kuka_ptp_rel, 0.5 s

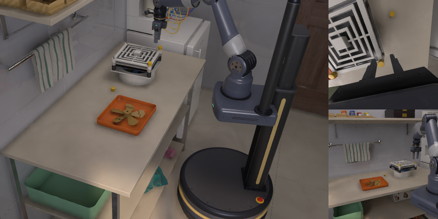R joints 35 42 64 2 72 -24, 506 -310 198, 4 0 -100, -20 -98 -1, 40. Torso joints 502. Base. Camera 402 1614 1087, 1 -81 -58, -100 -6 7

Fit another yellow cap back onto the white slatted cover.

PTP_REL {A1 2.44, A2 14.37, A3 -20.18, A4 4.05, A5 -1.69, A6 -3.56}
